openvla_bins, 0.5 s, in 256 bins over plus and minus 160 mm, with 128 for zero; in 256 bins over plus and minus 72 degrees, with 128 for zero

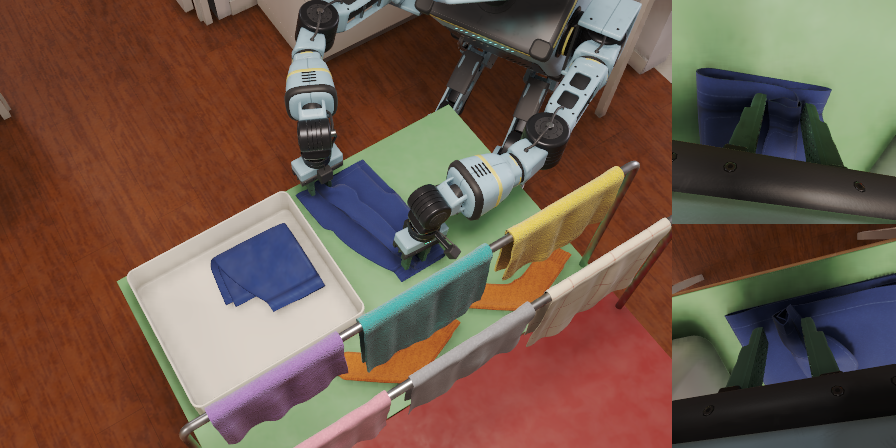R -39 -91 1839, 4 49 87, 85 -47 23, 35. L 177 81 1737, -7 56 83, -85 40 -34, 35. Base. Camera 2372, -4 -49 -87

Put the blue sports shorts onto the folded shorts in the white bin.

128 127 124 128 128 128 103 128 126 124 128 128 128 105 128 128 128
